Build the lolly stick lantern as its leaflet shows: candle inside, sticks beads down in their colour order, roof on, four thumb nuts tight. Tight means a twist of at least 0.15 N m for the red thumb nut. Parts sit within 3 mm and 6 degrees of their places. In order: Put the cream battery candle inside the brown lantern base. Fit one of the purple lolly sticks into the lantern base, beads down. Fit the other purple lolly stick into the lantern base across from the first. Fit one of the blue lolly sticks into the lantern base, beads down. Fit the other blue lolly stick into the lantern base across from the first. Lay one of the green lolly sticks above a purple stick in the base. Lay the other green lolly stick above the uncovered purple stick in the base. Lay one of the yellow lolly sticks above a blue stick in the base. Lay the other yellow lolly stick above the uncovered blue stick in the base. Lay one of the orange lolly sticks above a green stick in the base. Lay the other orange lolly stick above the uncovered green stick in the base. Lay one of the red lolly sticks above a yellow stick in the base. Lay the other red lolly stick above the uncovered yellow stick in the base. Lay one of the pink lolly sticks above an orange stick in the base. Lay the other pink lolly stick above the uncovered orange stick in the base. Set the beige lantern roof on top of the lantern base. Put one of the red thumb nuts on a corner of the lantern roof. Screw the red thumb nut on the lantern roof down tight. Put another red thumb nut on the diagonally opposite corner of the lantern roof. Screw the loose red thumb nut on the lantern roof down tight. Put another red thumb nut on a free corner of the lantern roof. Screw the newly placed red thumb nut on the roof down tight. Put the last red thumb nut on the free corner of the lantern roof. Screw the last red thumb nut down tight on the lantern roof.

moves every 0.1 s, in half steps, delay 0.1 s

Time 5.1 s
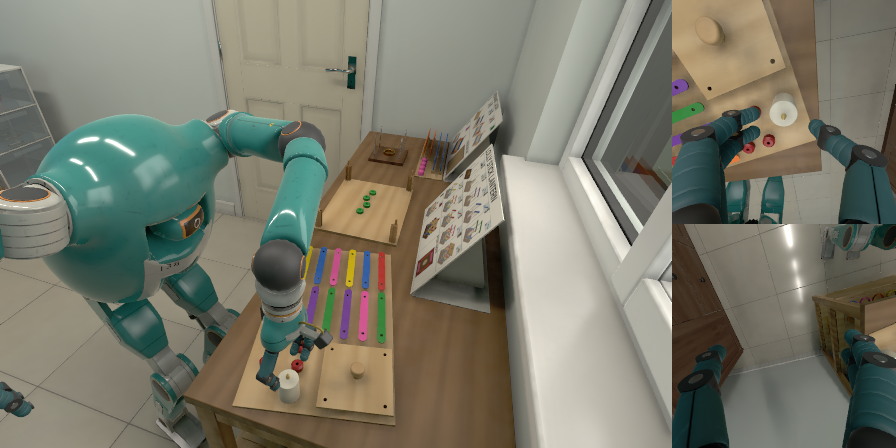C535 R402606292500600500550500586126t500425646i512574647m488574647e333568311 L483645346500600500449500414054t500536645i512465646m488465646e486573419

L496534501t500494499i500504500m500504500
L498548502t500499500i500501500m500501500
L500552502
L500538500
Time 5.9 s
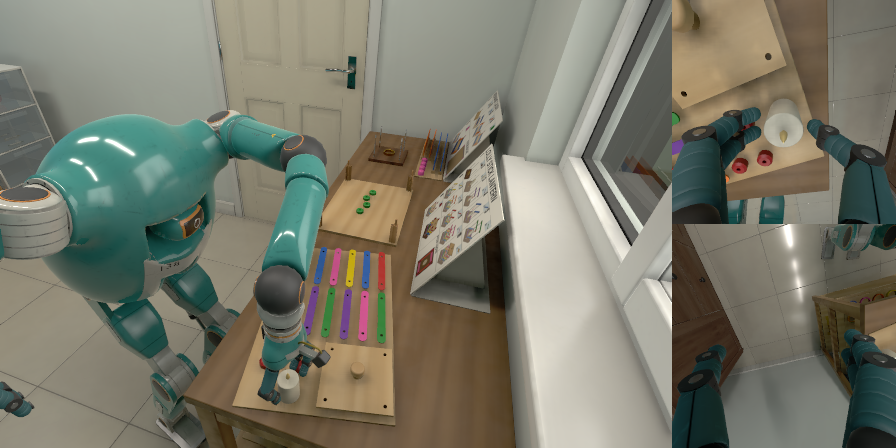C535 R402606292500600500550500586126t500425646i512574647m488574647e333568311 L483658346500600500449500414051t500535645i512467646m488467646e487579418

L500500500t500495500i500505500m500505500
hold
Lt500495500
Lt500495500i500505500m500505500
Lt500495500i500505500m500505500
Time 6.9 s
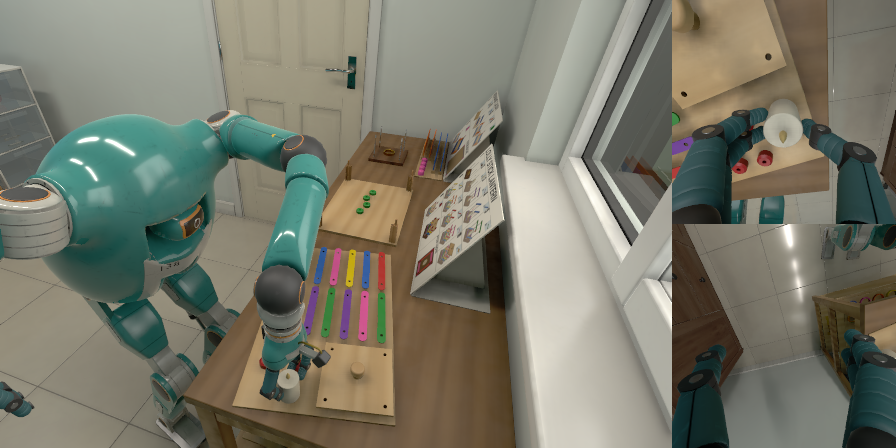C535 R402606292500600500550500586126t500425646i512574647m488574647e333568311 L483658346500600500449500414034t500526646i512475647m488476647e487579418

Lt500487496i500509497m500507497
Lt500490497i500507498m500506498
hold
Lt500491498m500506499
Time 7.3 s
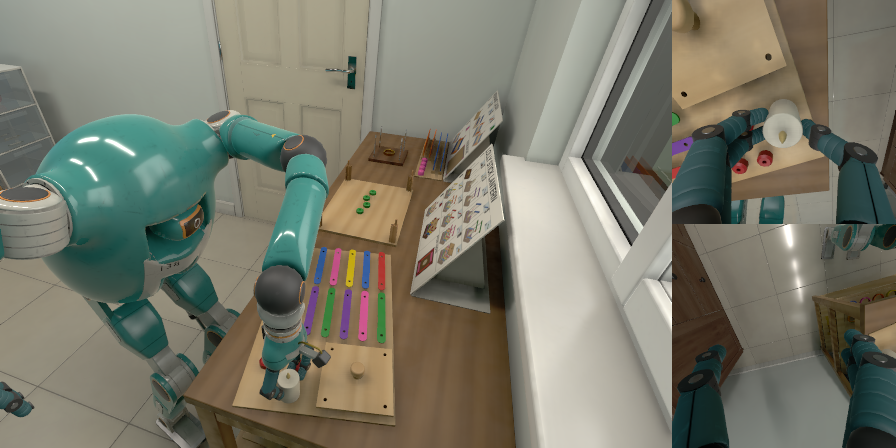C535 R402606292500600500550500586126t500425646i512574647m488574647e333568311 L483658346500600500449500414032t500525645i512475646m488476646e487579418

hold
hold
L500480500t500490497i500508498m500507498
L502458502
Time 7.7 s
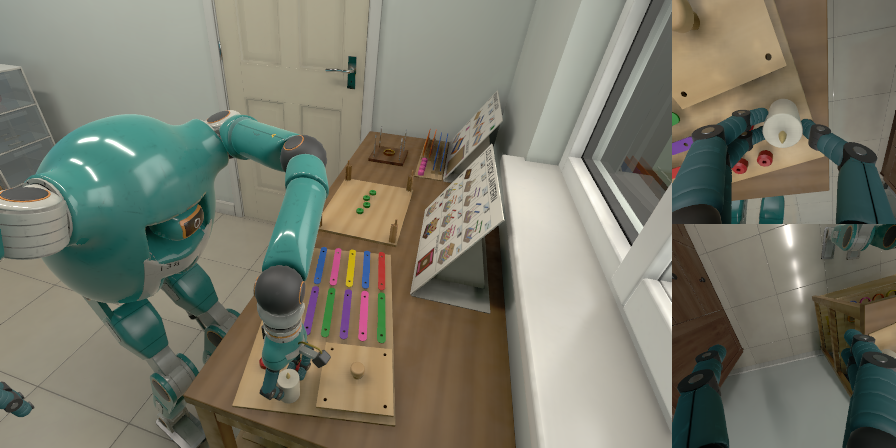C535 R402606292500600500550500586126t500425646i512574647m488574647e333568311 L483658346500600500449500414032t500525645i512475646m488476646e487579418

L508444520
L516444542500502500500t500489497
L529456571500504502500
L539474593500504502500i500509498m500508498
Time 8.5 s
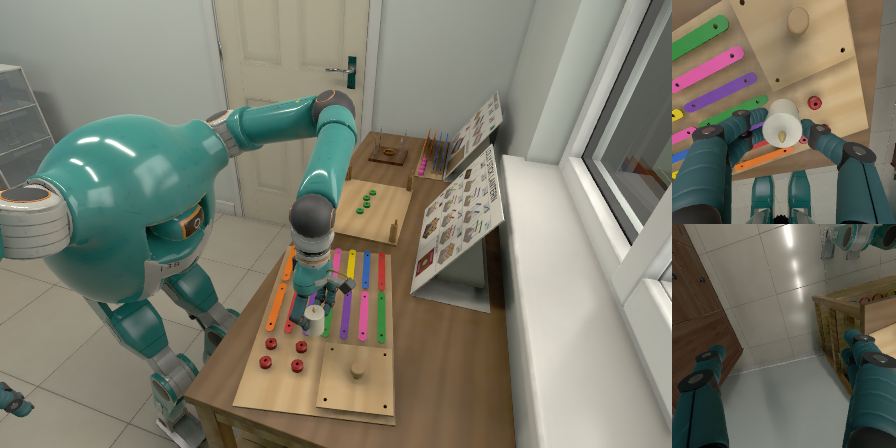C535 R402606292500600500550500586126t500425646i512574647m488574647e333568311 L495642375500600500445500416032t500525645i512475646m488476646e501564444

L542484602502506500500
L542484602502506500500e514482598
L542484600502506500500
L542482598
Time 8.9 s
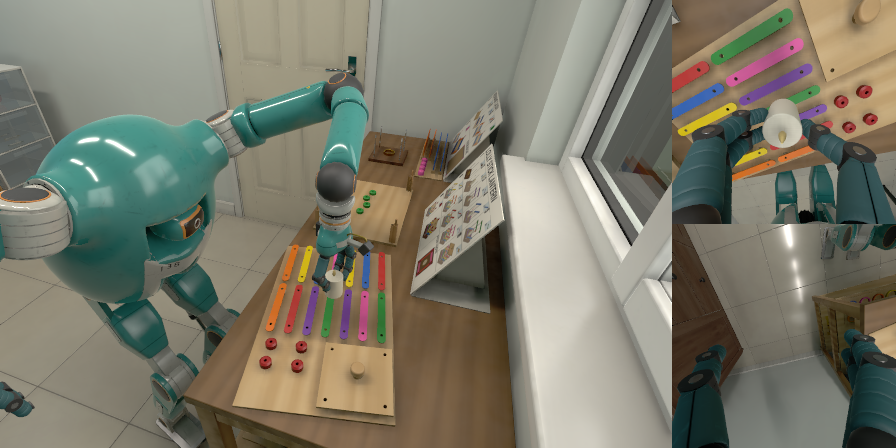C535 R402606292500600500550500586126t500425646i512574647m488574647e333568311 L504638397500600500442500419032t500525645i512475646m488476646e507561467

L544484600502504500500
L542484602500506500500
L542484602500506500500e483500599
L542484600502506500500
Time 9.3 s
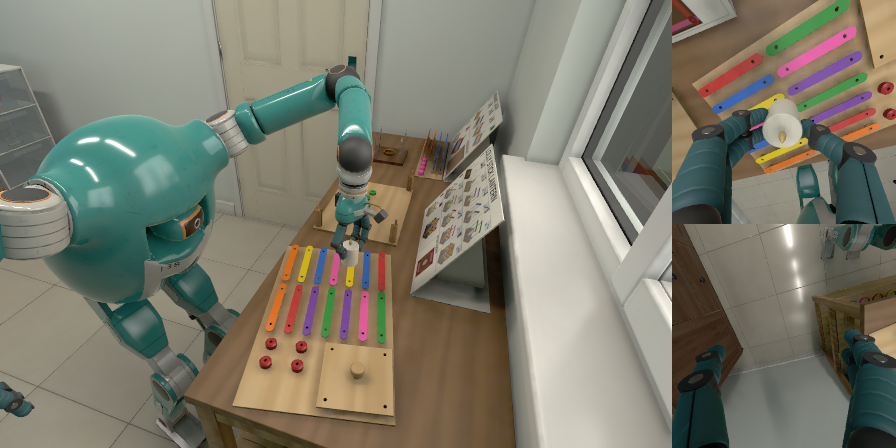C535 R402606292500600500550500586126t500425646i512574647m488574647e333568311 L513634419500600500439500421032t500525645i512475646m488476646e507561490

L542482598502506500500
L542484600502504500500
L542484600500504500500
L542484600500506500500
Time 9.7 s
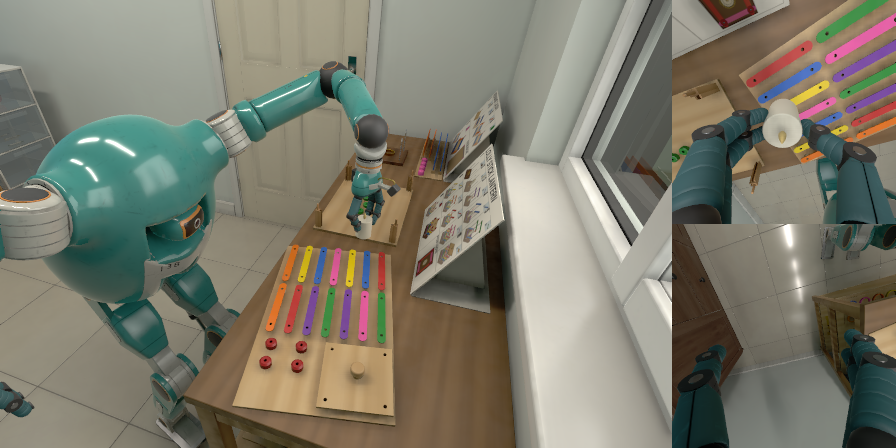C535 R402606292500600500550500586126t500425646i512574647m488574647e333568311 L522631439500600500436500423032t500525645i512475646m488476646e501563510

L542486600502506500500
L542490600502504498500
L542492600500504498500
L542492600500506500500
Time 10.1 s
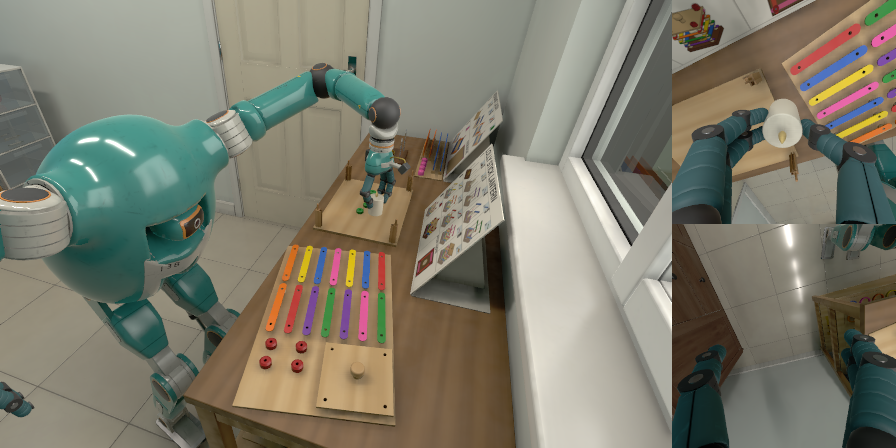C535 R402606292500600500550500586126t500425646i512574647m488574647e333568311 L532628464500600500433500426032t500525645i512475646m488476646e493567525

L542494602502506500500
L544496602502504500500
L544496600500504500500
L542496600500506498500
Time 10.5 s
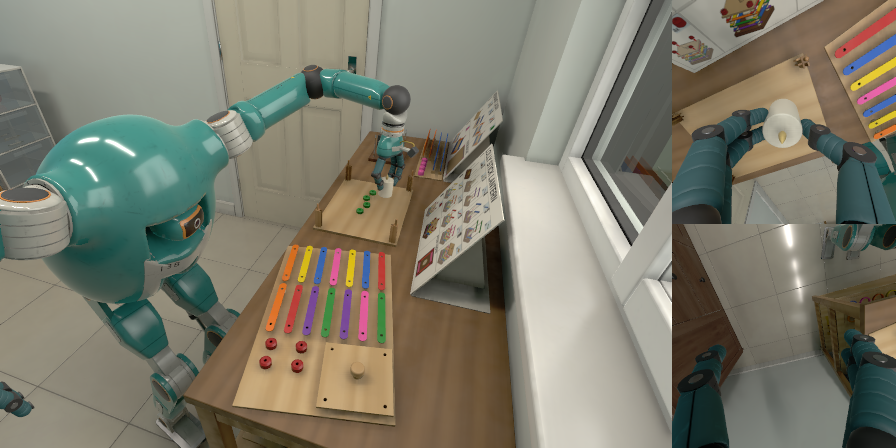C535 R402606292500600500550500586126t500425646i512574647m488574647e333568311 L541627486499600500430499429032t500525645i512475646m488476646e486571534

L542496602502506498500
L542496600502506500500
L542496600500506500500
L542496600500504498500
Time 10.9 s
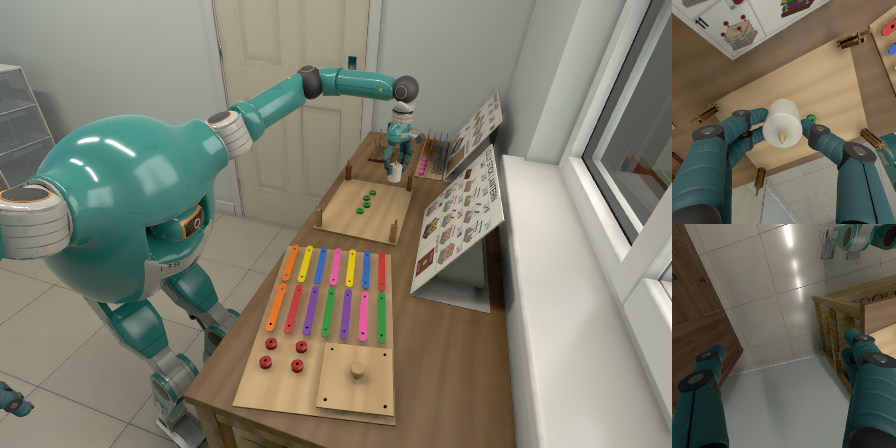C535 R402606292500600500550500586126t500425646i512574647m488574647e333568311 L550626506499600500427499431032t500525645i512475646m488476646e483572538

L542496600502504498500
L541496595502506498500
L532498575
L523498551
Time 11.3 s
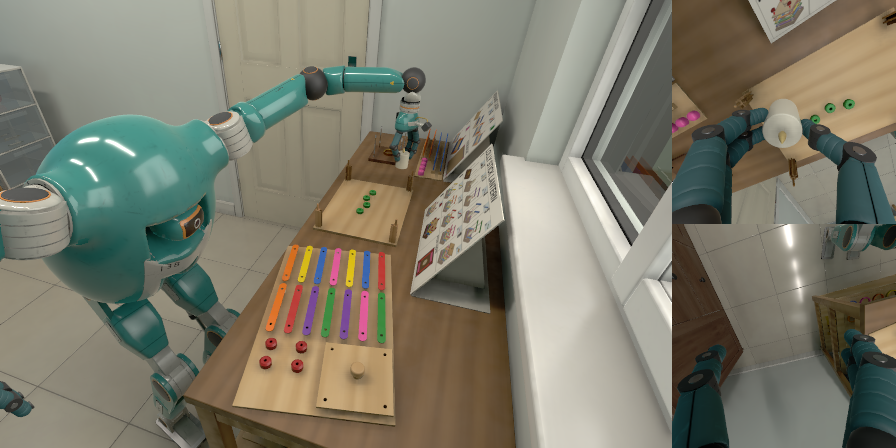C535 R402606292500600500550500586126t500425646i512574647m488574647e333568311 L560625530499600500425500434032t500525645i512475646m488476646e485572536

L512498525502502498500
hold
L500500500
hold
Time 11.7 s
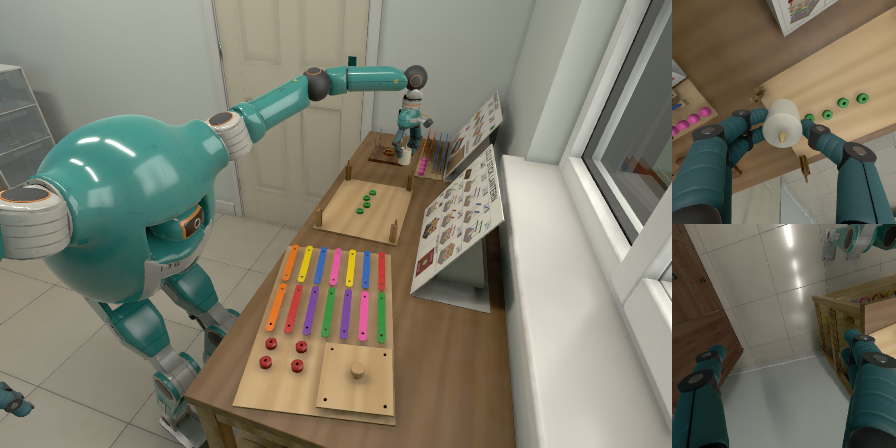C535 R402606292500600500550500586126t500425646i512574647m488574647e333568311 L562625535500600501424500435032t500525645i512475646m488476646e487572534

hold
B500503501
B500507504
B501512507
B501517509
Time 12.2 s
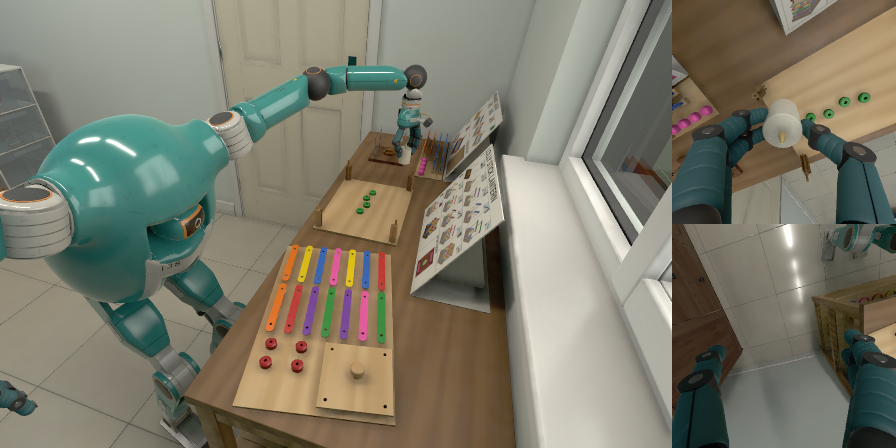C535 R403606292500600500550500587126t500425646i512574647m488574647e334568312 L562624536500600501424501435032t500525645i512475646m488476646e487572536

B501522512
B501526514
B502529516
B502532517
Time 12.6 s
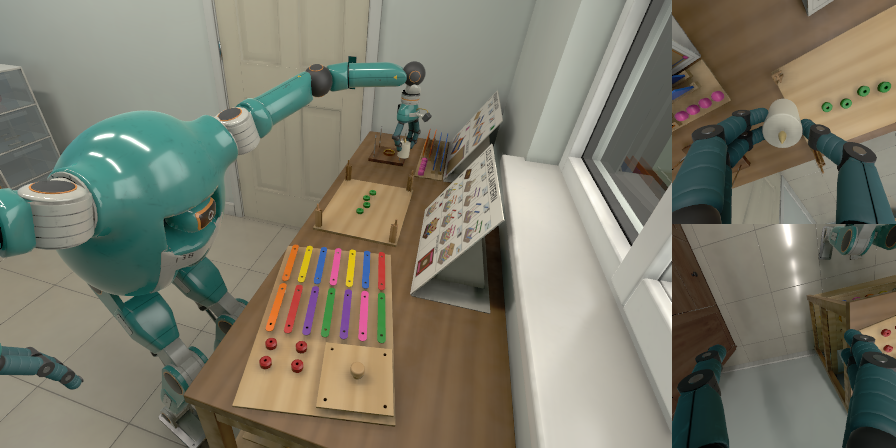C535 R414606302500600500547500588126t500425646i512574647m488574647e344568318 L563625551500600501427501432032t500525645i512475646m488476646e489572547

B502534518
B502536519
B502536519
B502536520
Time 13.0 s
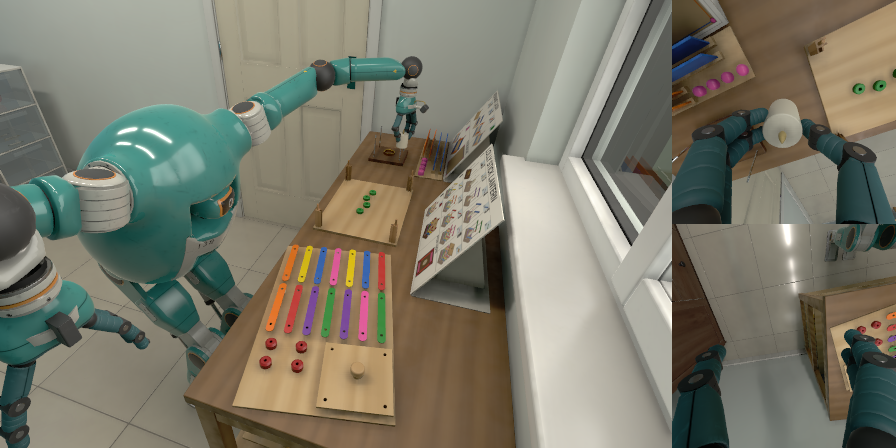C535 R429606316500600500542500591126t500425646i512574647m488574647e359568329 L565625573500600501430501428032t500525645i512475646m488476646e491572565

B502535519
B502534518
B502531517
B501528516
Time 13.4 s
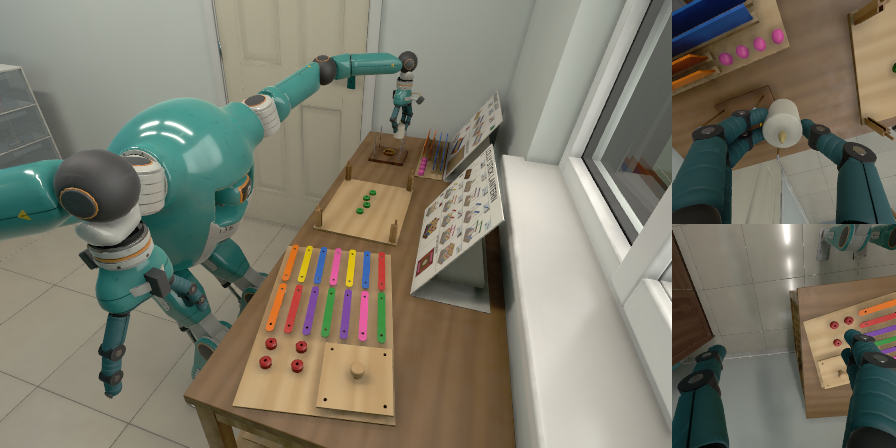C535 R443606330500600500537500593126t500425646i512574647m488574647e374568341 L566625594500600501434501425032t500525645i512475646m488476646e492572585

B501525513
B501521511
B501517509
B501512507
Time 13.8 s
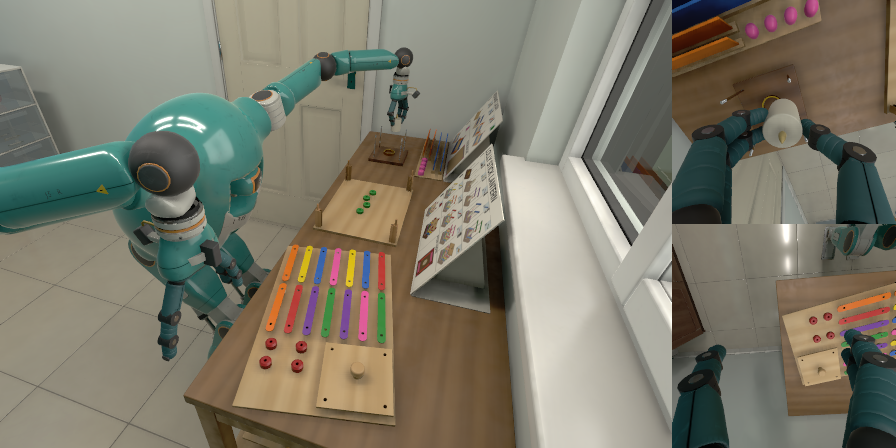C535 R456606345500600500532500595126t500425646i512574647m488574647e384568350 L565625614500600501438501422032t500525645i512475646m488476646e492572599

B501506503
L500498498
hold
hold
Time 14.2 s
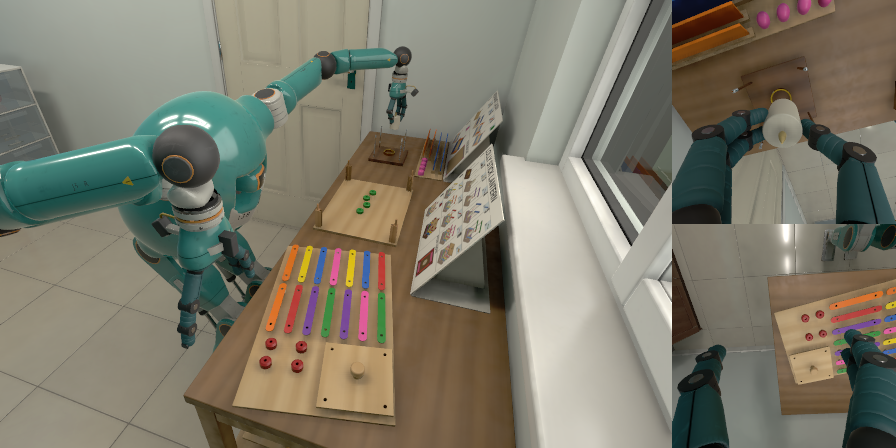C535 R459606348500600500531500595126t500425646i512574647m488574647e387568353 L565625619500600501439501421032t500525645i512475646m488476646e492572603

hold
L497518507
L494536511
L493556513
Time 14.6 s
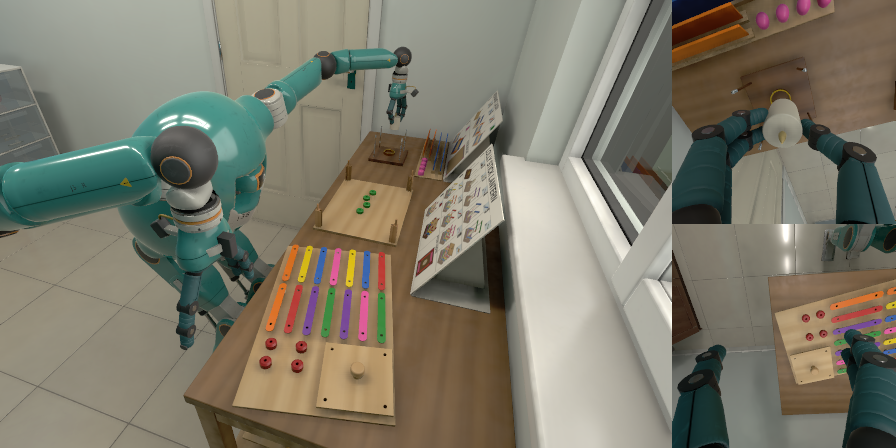C535 R459606348500600500531500595126t500425646i512574647m488574647e387568352 L565626619500600501439501421032t500525645i512475646m488476646e492572603

L493572513
L496580509
L499578504
L500562500
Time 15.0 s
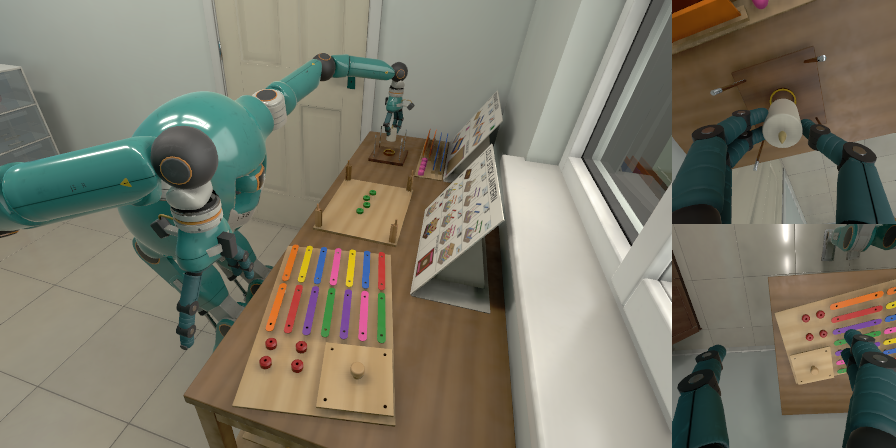C535 R459606348500600500531500595126t500425646i512574647m488574647e387568352 L563639622500600501439500421032t500525645i512475646m488476646e491574604

L500546498
L500530500
L500520500
L500516500
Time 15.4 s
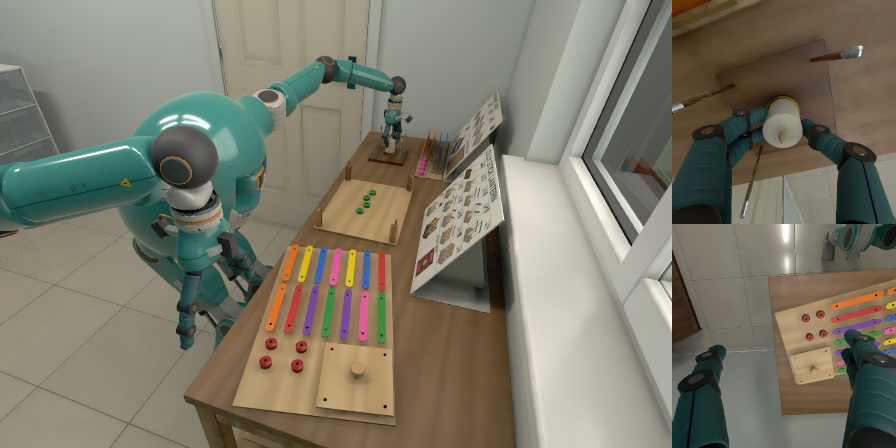C535 R459606348500600500531500595126t500425646i512574647m488574647e387568352 L563652622500600501439500421032t500525645i512475646m488476646e493576603

L500514498t500491498i500508498m500507498
Lt500497499i500503499m500503499
Lt500501500i500499500m500499500
Lt500502500i500498500m500498500
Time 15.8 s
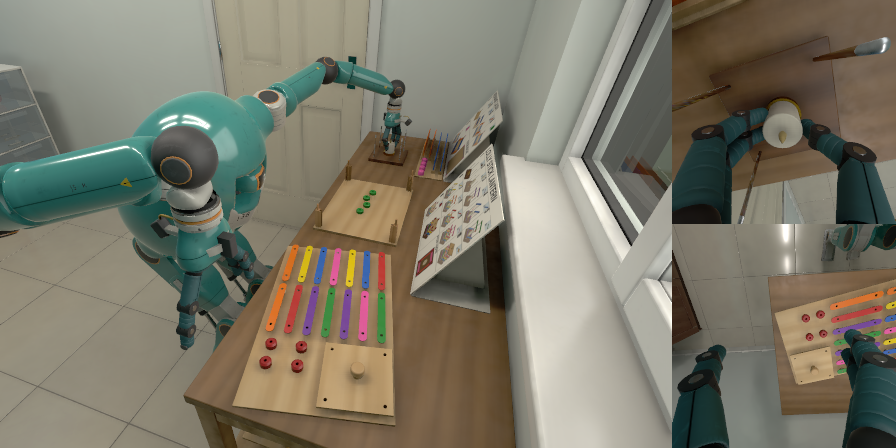C535 R459606348500600500531500595126t500425646i512574647m488574647e387568352 L563655622500600501439501421032t500525645i512475646m488476646e493577603

Lt500503500i500497500m500496500
Lt500504500i500496500m500496500
Lt500507500i500493500m500492500
Li500495500m500494500
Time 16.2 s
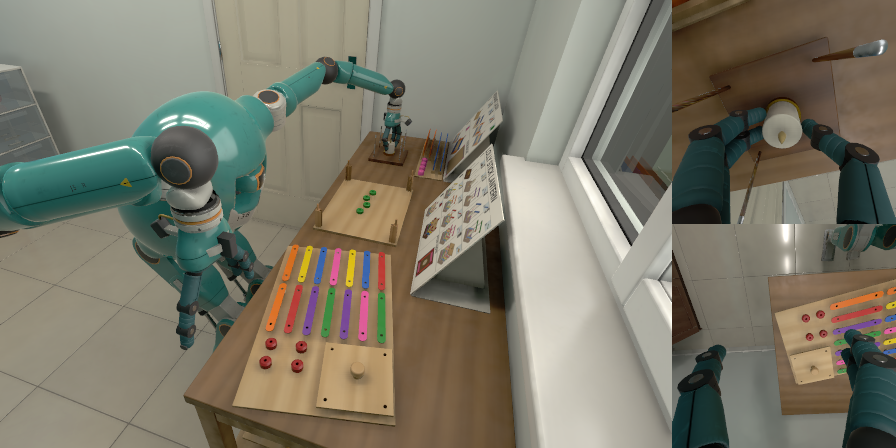C535 R459606348500600500531500595126t500425646i512574647m488574647e387568352 L563655622500600501439501421038t500528645i512473646m488473646e493577603

Lm500496500
hold
hold
hold
L500480502
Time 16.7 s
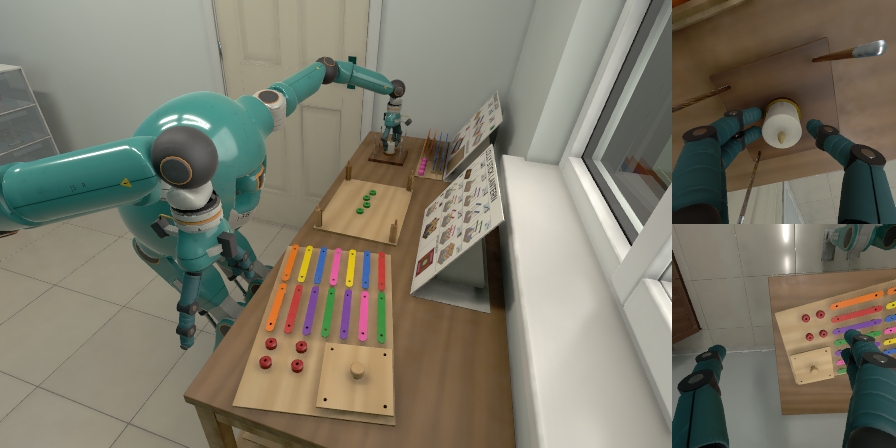C535 R459606348500600500531500595126t500425646i512574647m488574647e387568352 L563655622500600501439501421049t500534645i512467646m488467646e493577603

L500458500
L499428494500498500500
L495412485500496500500t500496500i500504500m500504500
L488422457500488500500t500488500i500512500m500512500
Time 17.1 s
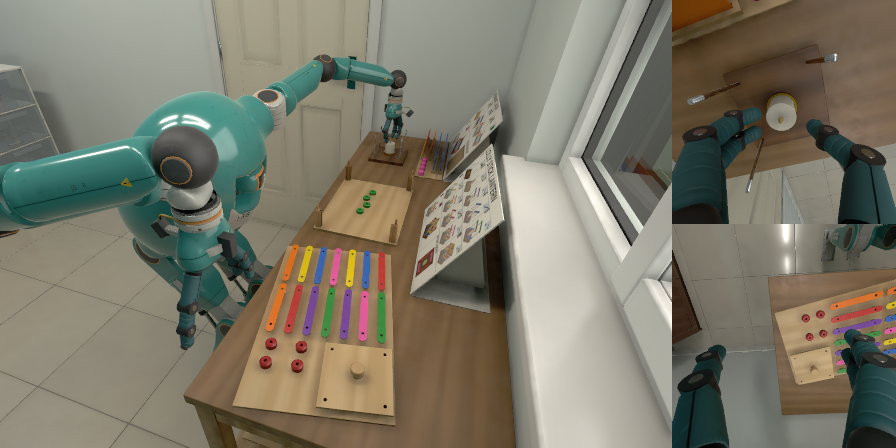C535 R459606348500600500531500595126t500425646i512574647m488574647e387568352 L563643621500600501440501420049t500534645i512467646m488467646e491575604

L483442428500478502500
L479462406500474502500t500498500i500501500m500501500
L476478400498472500500t500496499i500503499m500503499
L475486397498472500500t500497500i500503500m500503500
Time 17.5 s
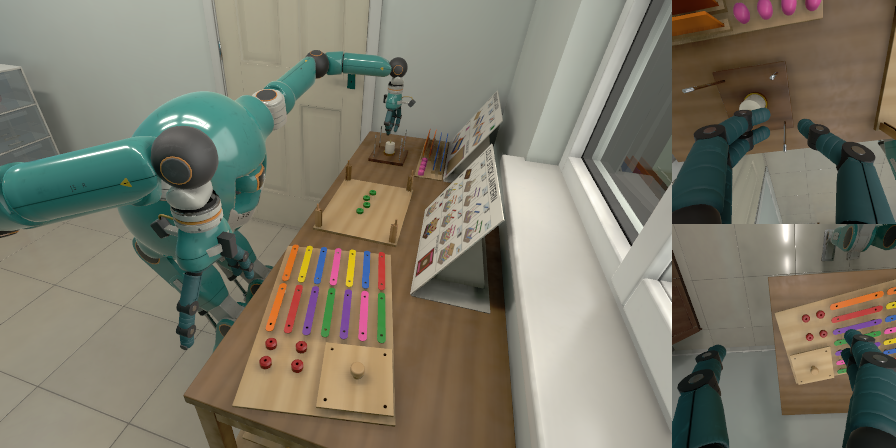C535 R459606348500600500531500595126t500425646i512574647m488574647e387568352 L560632607500600501451501413030t500524645i512477646m488477646e485572606

L477488398500470502500t500496499i500504499m500504499
L477490396500470502500t500493498i500506499m500506499
L477492396498470502500t500499501i500502501m500502501
L475494395498470502500t500498500i500501500m500501500
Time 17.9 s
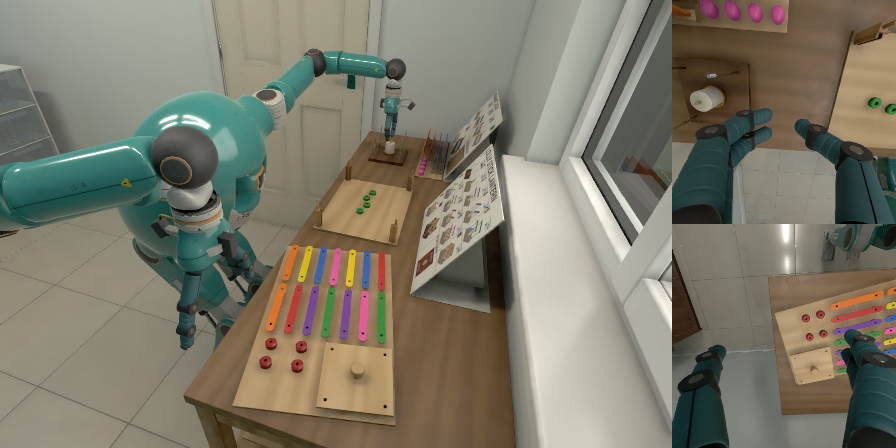C535 R459606348500600500531500595126t500425646i512574647m488574647e387568352 L554629581500600502474502403022t500519644i512480646m488480646e483571607

L475494397498470502500t500502501i500500501m500500501
L477496398498470500500
L477498398498470500500
L475500395500470502500e540494473
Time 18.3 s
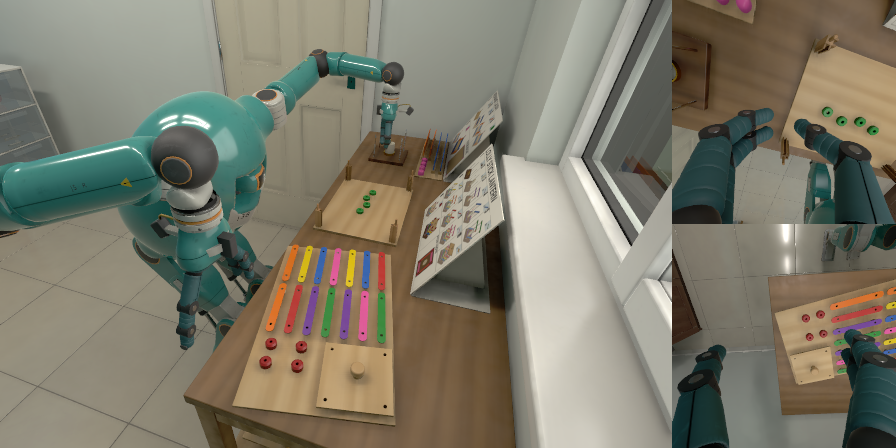C535 R459606348500600500531500595126t500425646i512574647m488574647e387568352 L548628558500600501496501400022t500520645i512481647m488481647e488571604

L475500395500470502500
L476498392498470500500
L475502395498470500500
L477500396500470500500
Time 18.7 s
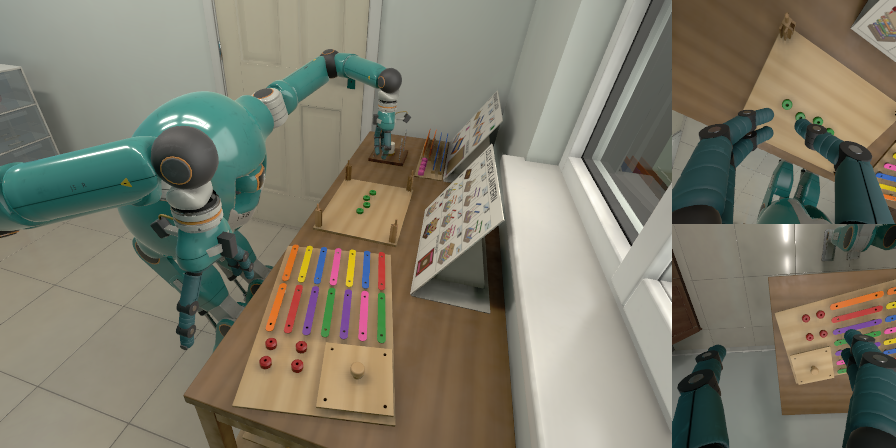C535 R459606348500600500531500595126t500425646i512574647m488574647e387568352 L543628535500600501518501402023t500520645i512481647m488481647e498570597

L477500398500470502500e554484441
L475500395498470502500
L475500395498470500500
L477500398500470500500
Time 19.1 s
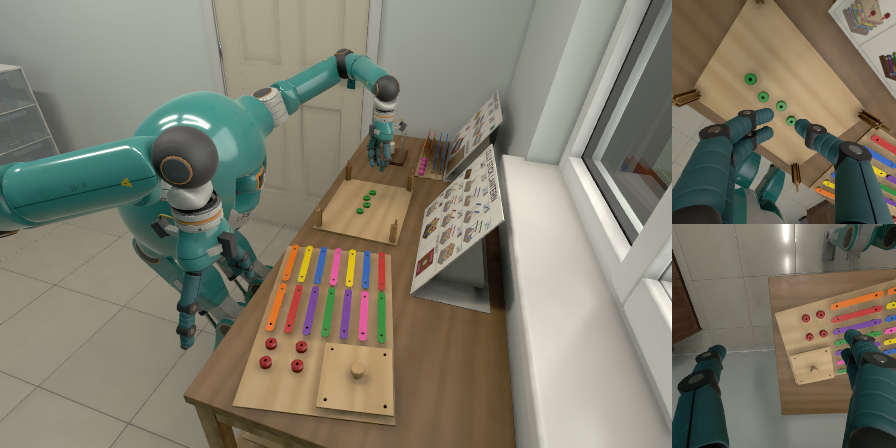C535 R459606348500600500531500595126t500425646i512574647m488574647e387568352 L538628515500600501538501407023t500520645i512481647m488481647e510567584

L477500398500470500500e544486417
L475500397498472500500e537484411
L475500395498472500500e532484408
L477500398500470500500
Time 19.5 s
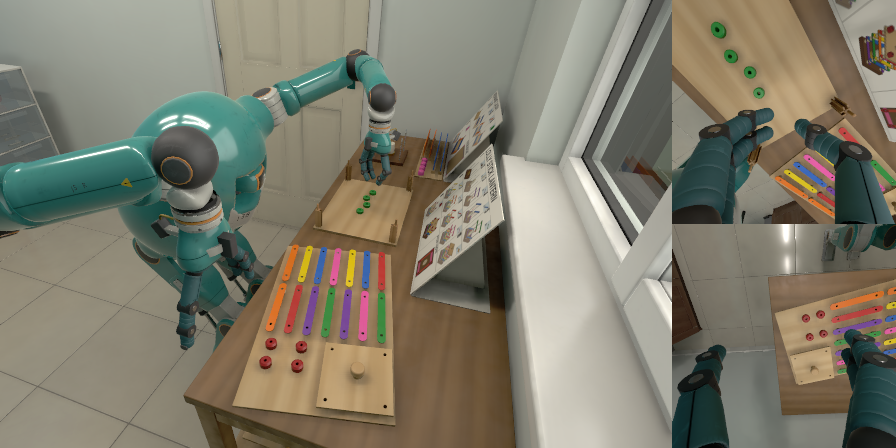C535 R459606348500600500531500595126t500425646i512574647m488574647e387568352 L532628490500600501559501419023t500520645i512481647m488481647e521564565

L477502396500470500500
L475504395498470500500
L475508397498470500500
L477514398498472500500
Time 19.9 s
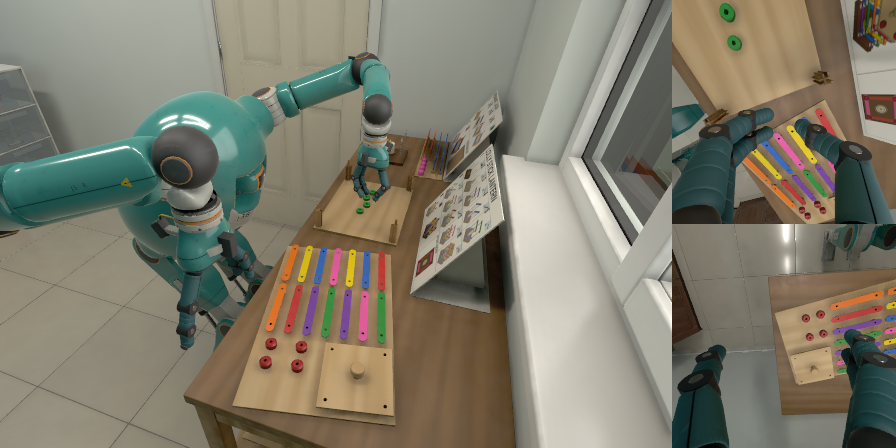C535 R459606348500600500531500595126t500425646i512574647m488574647e387568352 L528629469500600501574501433023t500520645i512481647m488481647e526562543

L476522400498472500500e495502399
L478532404498472500500
L478540404500474500500
L479546406500474500500
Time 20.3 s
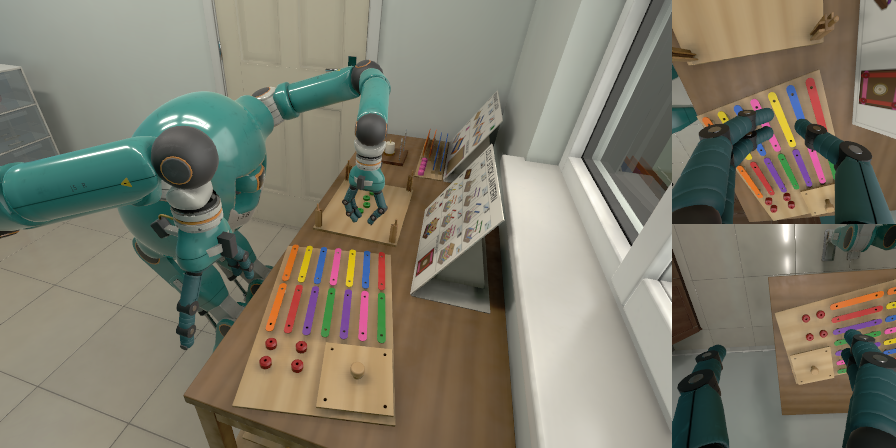C535 R459606348500600500531500595126t500425646i512574647m488574647e387568352 L522633447500600501587500451023t500520645i512481647m488481647e525563521

L479548408498474500500
L479548408498474500500
L479548408498474500500
L479550410498474500500
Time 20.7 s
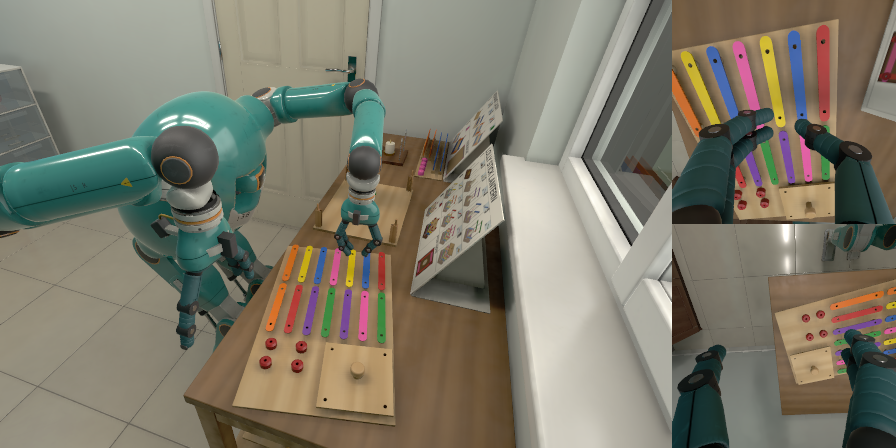C535 R459606348500600500531500595126t500425646i512574647m488574647e387568352 L517645424499600501596501472023t500520645i512481647m488481647e520571499

L480548415498476498500
L485536432498482498500
L490524455498488500500
L496512477498492500500
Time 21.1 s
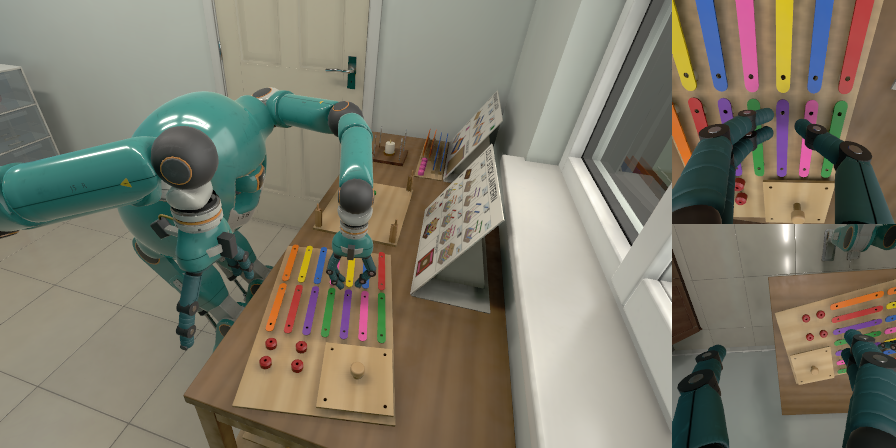C535 R459606348500600500531500595126t500425646i512574647m488574647e387568352 L513654407500600501599501487023t500520645i512481647m488481647e509581481

hold
hold
hold
hold
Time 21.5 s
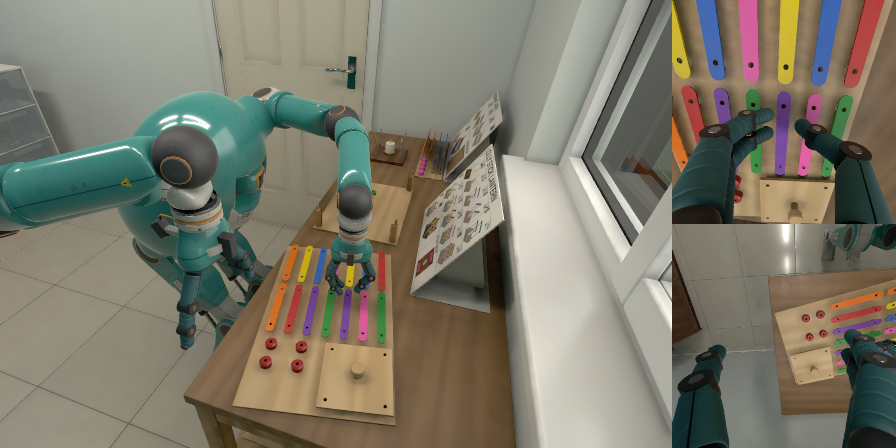C535 R459606348500600500531500595126t500425646i512574647m488574647e387568352 L513655406500600500599500490023t500520645i512481647m488481647e507583479

L500512500
L500526500
L500536502
L500536500t500497501i500504500m500504500
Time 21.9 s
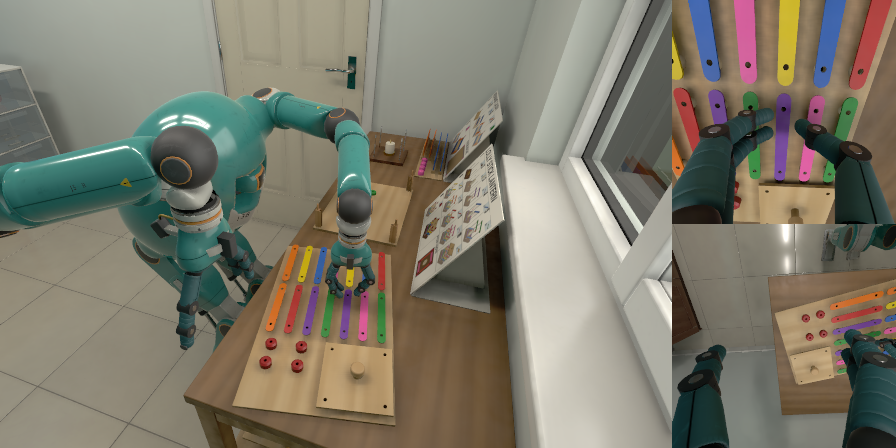C535 R459606348500600500531500595126t500425646i512574647m488574647e387568352 L512658405500600500599500490023t500520645i512481647m488481647e507584478

L500526500t500496501i500505500m500505500
L500514500t500496500i500505500m500505500
L500506500t500494500i500505500m500505500
Lt500498500i500501500m500501500
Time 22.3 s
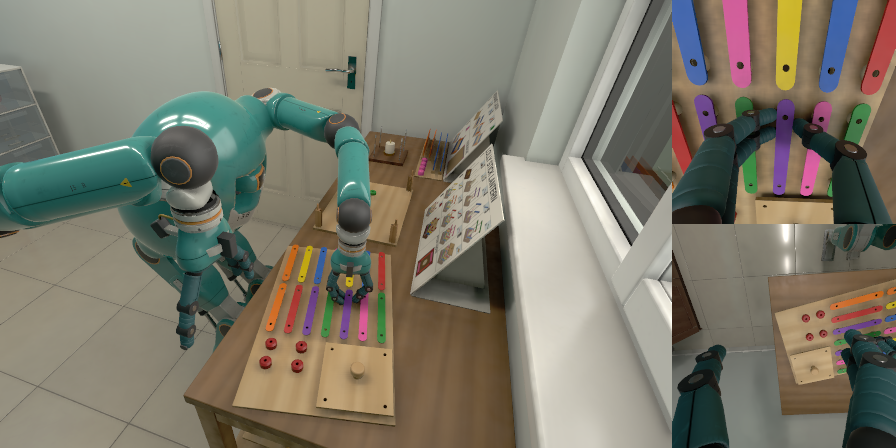C535 R459606348500600500531500595126t500425646i512574647m488574647e387568352 L513664406500600500599500490016t500518646i512485647m488484647e507588478

Lt500495499i500503499m500503499
Lt500492496i500505497m500506497
Lt500490496i500507497m500507497
Lt500491496
L498498500t500491497i500507498m500507498
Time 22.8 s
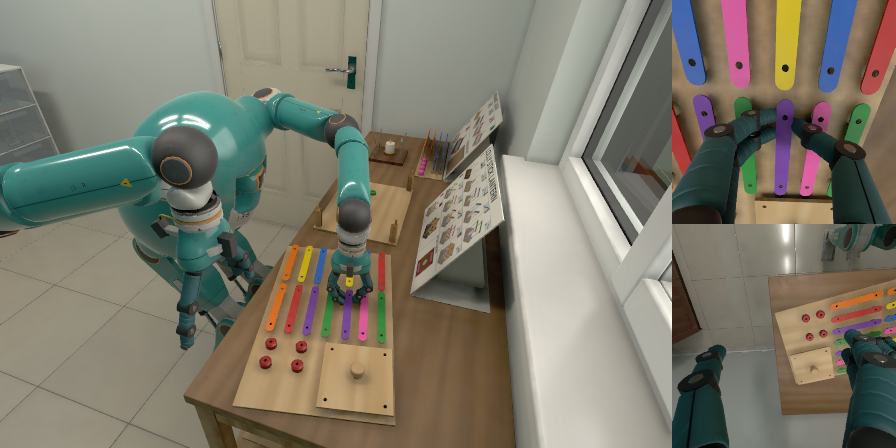C535 R459606348500600500531500595126t500425646i512574647m488574647e387568352 L513664406500600500599500490014t500516645i512485646m488485646e507588478

L498480500
L501458504
L510440524
L515432548500502500500
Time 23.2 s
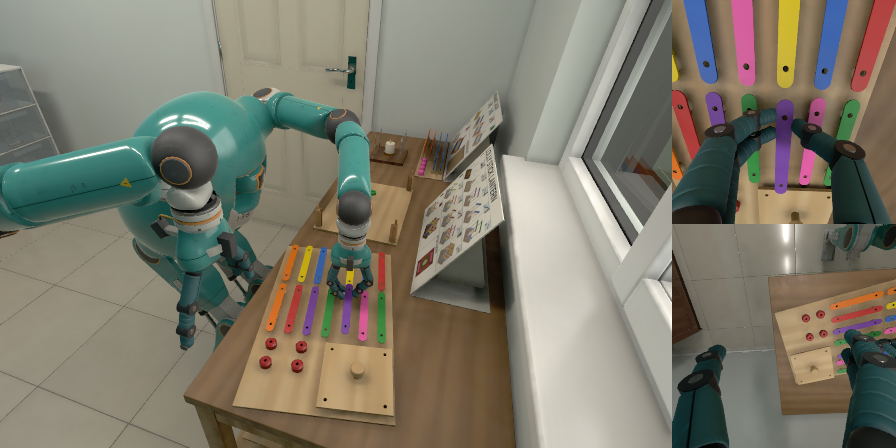C535 R459606348500600500531500595126t500425646i512574647m488574647e387568352 L513658407500600500599500489013t500516646i512485647m488485647e508585479

L523440572
L530452589502502500500
L533460596502504500500e543454592
L532460598e537458595
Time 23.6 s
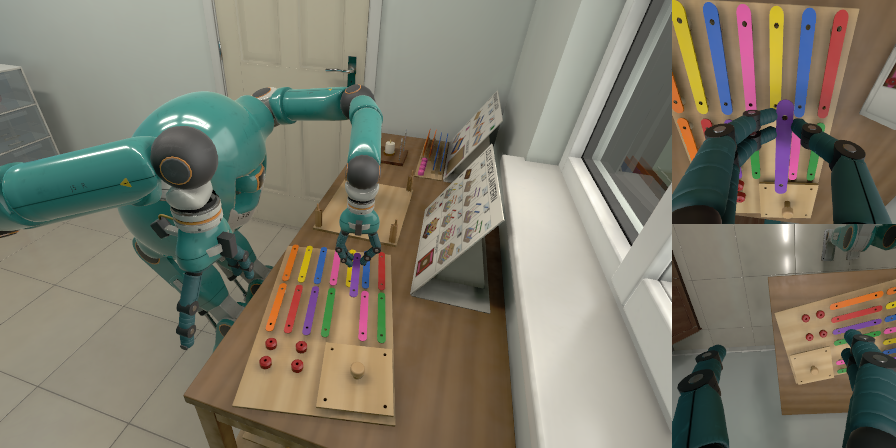C535 R459606348500600500531500595126t500425646i512574647m488574647e387568352 L518645423500600500599500488013t500516646i512485647m488485647e517574494

L530462597e529462595
L531464595502504502500
L532466598
L532472600502504500500
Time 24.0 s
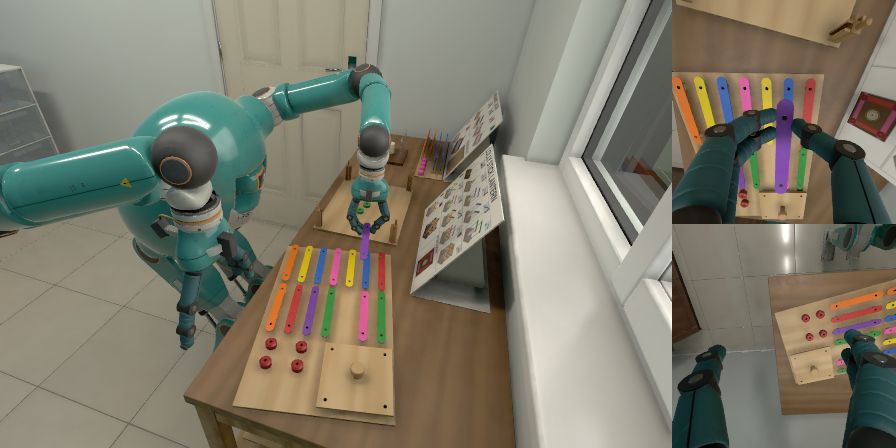C535 R459606348500600500531500595126t500425646i512574647m488574647e387568352 L524638442500600500599500486013t500516646i512485647m488485647e524565515

L532480600
L534486600500502500500
L533492602500504500500
L533496602e488496593
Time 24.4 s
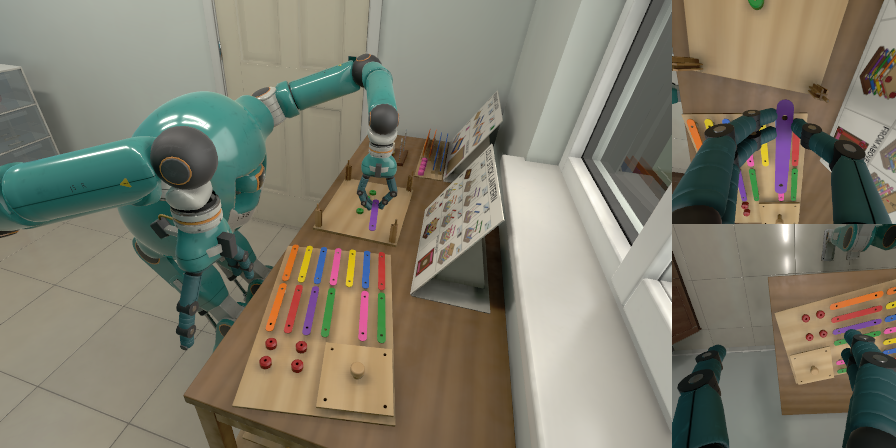C535 R459606348500600500531500595126t500425646i512574647m488574647e387568353 L532633467500600500599500483013t500516646i512485647m488485647e526562538

L533500602502502500500
L533500602502504500500
L533500604
L533498602500502500500
